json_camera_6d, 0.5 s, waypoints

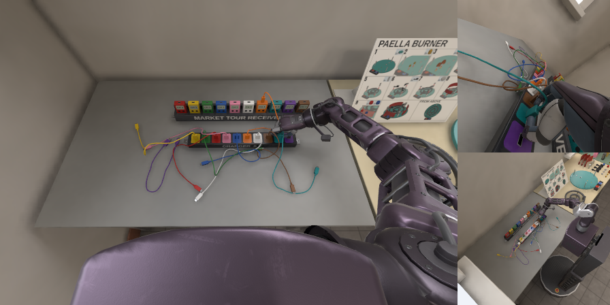R 191 -63 699, -24 40 89, -97 -12 -22, 12, tips 14 23 90, 14 58 92, 5 37 62, -8 34 55, -18 33 50. Base. Head 0 63. Camera 1432, 0 -45 -89
{"arm": {"position": [0.191, -0.063, 0.699], "rotation": [-0.018, 0.911, -0.412, -0.970, -0.116, -0.215], "gripper": 0.012, "thumb": [0.014, 0.023, 0.090], "index": [0.014, 0.058, 0.092], "middle": [0.005, 0.037, 0.062], "ring": [-0.008, 0.034, 0.055], "little": [-0.018, 0.033, 0.050]}, "base": [0.000, 0.000, 0.000], "head": [-0.001, 1.099]}

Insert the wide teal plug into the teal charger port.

{"arm": {"position": [0.192, -0.071, 0.681], "rotation": [0.010, 0.867, -0.499, -0.997, -0.028, -0.069], "gripper": 0.011, "thumb": [0.014, 0.023, 0.091], "index": [0.014, 0.057, 0.091], "middle": [0.005, 0.037, 0.062], "ring": [-0.009, 0.034, 0.054], "little": [-0.018, 0.033, 0.049]}, "base": [0.000, 0.000, 0.000], "head": [0.002, 1.098]}
